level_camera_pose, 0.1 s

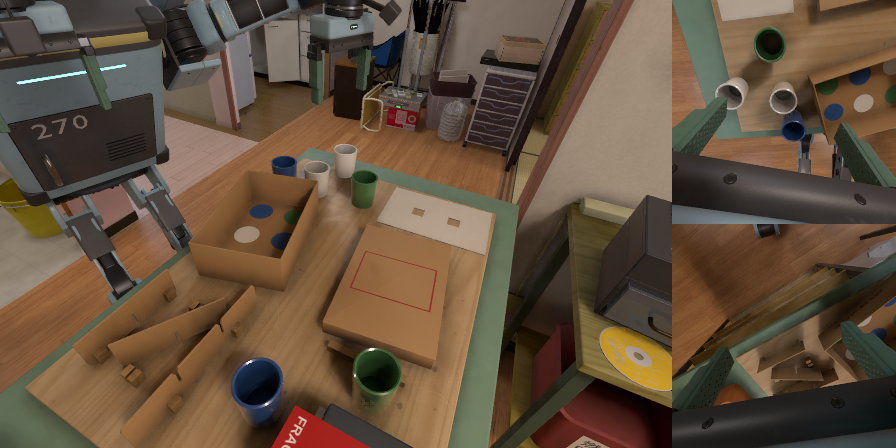R -378 189 452, 0 100 0, 70 0 72, 110. L 16 209 645, 0 100 0, -70 0 -72, 110. Base. Camera 477, 2 64 77, 100 -4 0
R405547363500600500570500572110 L504552411500600500430500428110 B500500500

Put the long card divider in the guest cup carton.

R406548363500600500570500572110 L505553411500600500430500428110 B519515542
